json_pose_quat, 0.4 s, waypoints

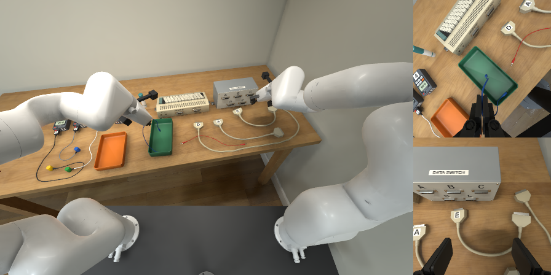R 627 -275 150, 52 10 -85, 19 -98 0, 89. L 442 255 200, 37 -8 -92, -62 -76 -18, 2. Camera -28 0 718, 59 0 -80, 0 -100 0
{"right": {"position": [0.627, -0.275, 0.150], "rotation": [0.025, -0.957, -0.091, -0.274], "gripper": 0.089}, "left": {"position": [0.442, 0.255, 0.200], "rotation": [0.027, -0.918, 0.345, -0.192], "gripper": 0.002}}

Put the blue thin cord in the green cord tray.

{"left": {"position": [0.449, 0.244, 0.153], "rotation": [0.030, -0.915, 0.354, -0.192], "gripper": 0.000}}
